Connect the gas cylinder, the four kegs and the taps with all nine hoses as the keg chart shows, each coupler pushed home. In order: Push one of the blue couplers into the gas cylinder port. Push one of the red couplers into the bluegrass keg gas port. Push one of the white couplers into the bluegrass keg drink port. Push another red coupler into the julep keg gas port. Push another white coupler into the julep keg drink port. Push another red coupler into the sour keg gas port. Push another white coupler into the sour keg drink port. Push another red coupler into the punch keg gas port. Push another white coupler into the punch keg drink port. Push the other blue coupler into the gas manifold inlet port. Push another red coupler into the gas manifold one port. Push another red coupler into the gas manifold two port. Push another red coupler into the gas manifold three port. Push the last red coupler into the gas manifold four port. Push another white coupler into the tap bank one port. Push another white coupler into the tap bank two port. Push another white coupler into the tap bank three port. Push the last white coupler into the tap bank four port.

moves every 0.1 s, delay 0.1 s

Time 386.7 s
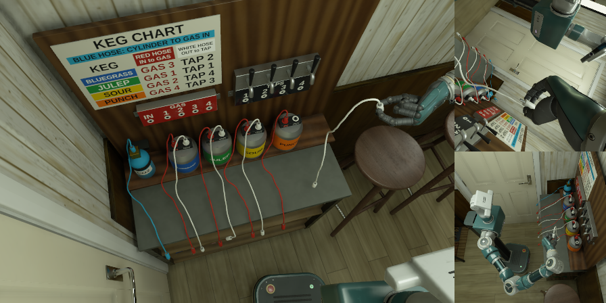C565 R601670360412534533471517406011t515535623i523560625m506561624r490543556l478542551e681692311

R499499499
hold
hold
R498500498500500499500
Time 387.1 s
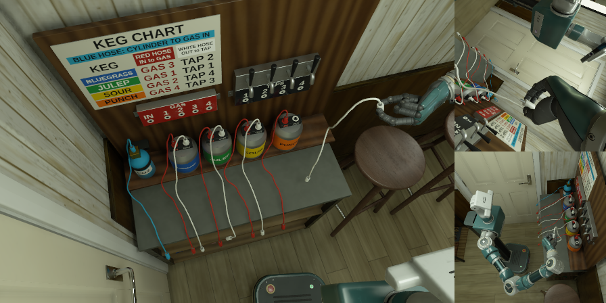C565 R601669360412534533471517406011t515535623i523560625m506561624r490543556l478542551e681692311

hold
hold
hold
hold
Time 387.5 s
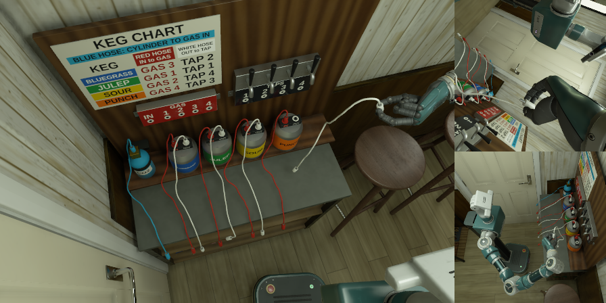C565 R600670360412535533471517406011t515535623i523560625m506561624r490543556l478542551e681691311

hold
hold
hold
hold
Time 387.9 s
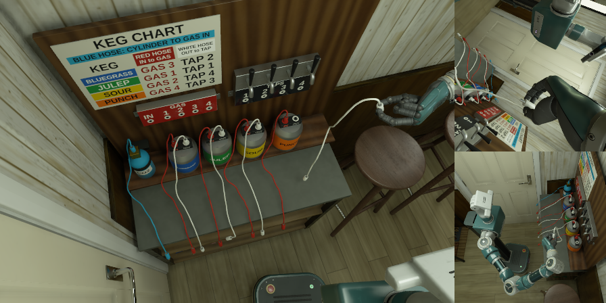C565 R600670360412535533471517406011t515535623i523560625m506561624r490543556l478542551e681691311

hold
hold
hold
hold
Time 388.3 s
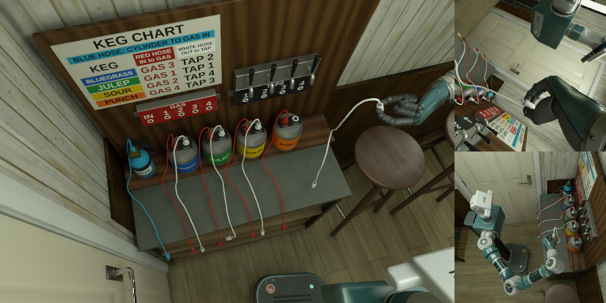C565 R600670360412535533471517406011t515535623i523560625m506561624r490543556l478542551e681692311

hold
hold
hold
hold
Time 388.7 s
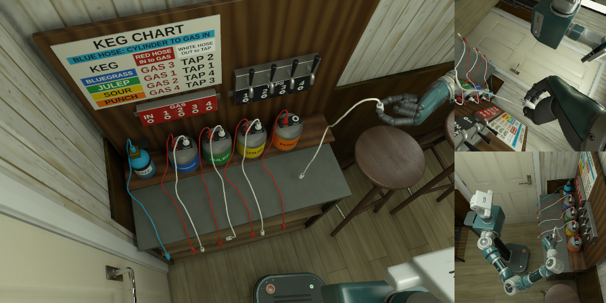C565 R600670360412535533471517406011t515535623i523560625m506561624r490543556l478542551e681692311

hold
hold
hold
hold
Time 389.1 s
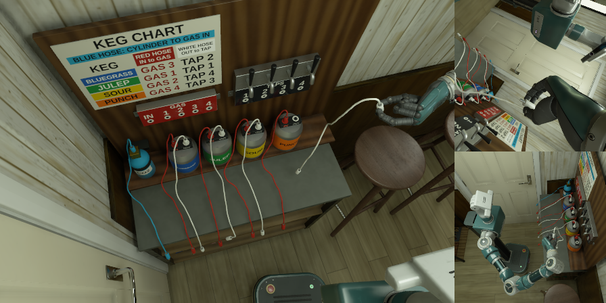C565 R600670360412535533471517406011t515535623i523560625m506561624r490543556l478542551e681692311

hold
hold
hold
hold
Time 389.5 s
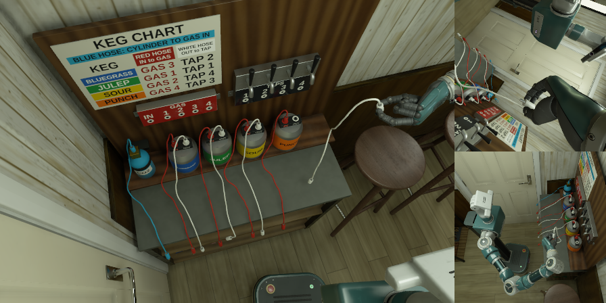C565 R600670360412535533471517406011t515535623i523560625m506561624r490543556l478542551e681692311

hold
R499499496
R498499485502498502500t501514495i499492498
R498498471504496504500
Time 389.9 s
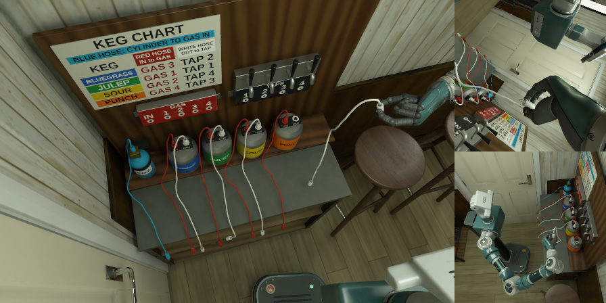C565 R600670358412534533472518406011t515535623i524560625m506561624r490543556l478542551e682692310

R497499458505494505500t500513495i499493497
R497501450505493506500t501514495i498492497
R496506447505492507500t501516494i498492497m500492496
R496510448506492508500t502518493i498491497m500491496
